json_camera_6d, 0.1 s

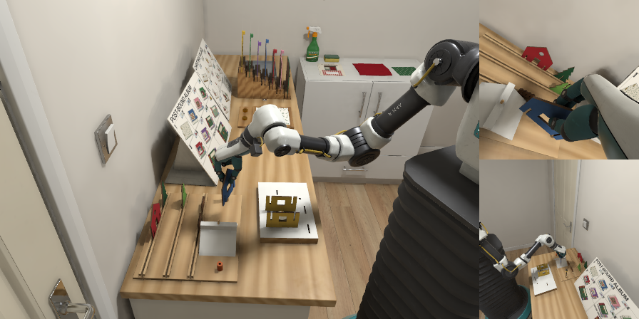R -34 57 1035, -2 82 58, -98 -12 13, 0, tips 17 39 124, 24 54 125, 7 52 126, -11 43 56, -22 42 51. Base. Camera 810, 0 -82 -57
{"arm": {"position": [-0.034, 0.057, 1.035], "rotation": [-0.176, 0.565, -0.806, -0.984, -0.121, 0.130], "gripper": 0.000, "thumb": [0.017, 0.039, 0.124], "index": [0.024, 0.054, 0.125], "middle": [0.007, 0.052, 0.126], "ring": [-0.011, 0.043, 0.056], "little": [-0.022, 0.042, 0.051]}, "base": [0.000, 0.000, 0.000]}

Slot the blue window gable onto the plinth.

{"arm": {"position": [-0.016, 0.055, 1.030], "rotation": [-0.159, 0.571, -0.805, -0.987, -0.116, 0.113], "gripper": 0.000, "thumb": [0.018, 0.054, 0.118], "index": [0.022, 0.047, 0.123], "middle": [0.005, 0.042, 0.120], "ring": [-0.010, 0.043, 0.056], "little": [-0.022, 0.042, 0.051]}, "base": [0.000, 0.000, 0.000]}
